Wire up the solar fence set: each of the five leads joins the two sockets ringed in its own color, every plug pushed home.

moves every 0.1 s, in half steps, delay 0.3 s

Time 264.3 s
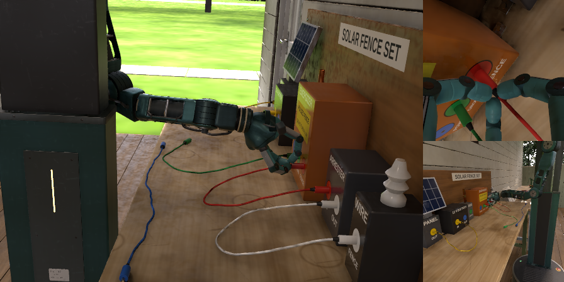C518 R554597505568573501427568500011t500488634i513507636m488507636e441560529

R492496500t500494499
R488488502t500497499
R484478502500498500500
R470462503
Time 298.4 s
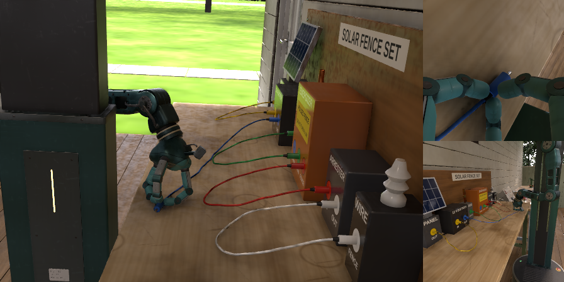C518 R477613479485579440406469484011t500486636i512507636m489506635e411562542

R498492500
R498482500
R500470500t500504497i498499500m504497497
R500462500t500504497i497498499m505497497
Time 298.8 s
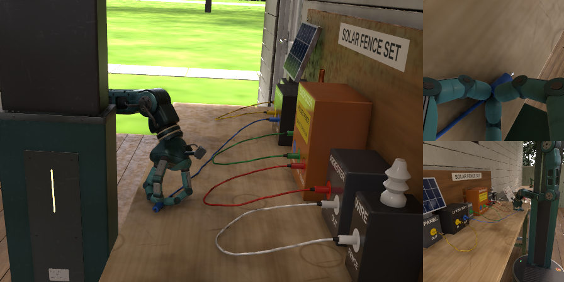C518 R477613479484579440406469484007t500488636i509505634m489506635e411562542

R502462500t500504498i495497497
R500466498t500505497i494496496m506496496
R500480498t500505497i495497496m507496496
Rt500506496i495497497m508495495
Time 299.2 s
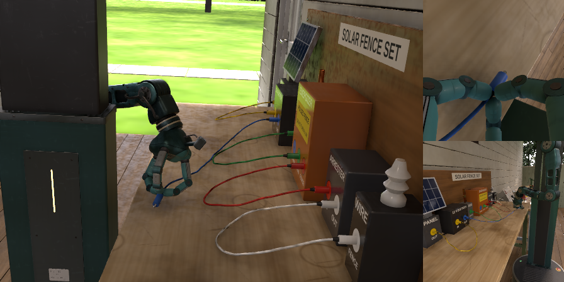C518 R477607479485579440406469484006t500489636i509505635m489506635e411562542

Ri495497497
Rt500507495i494497496m509495493
Rt500508495i494496496m510494493
hold
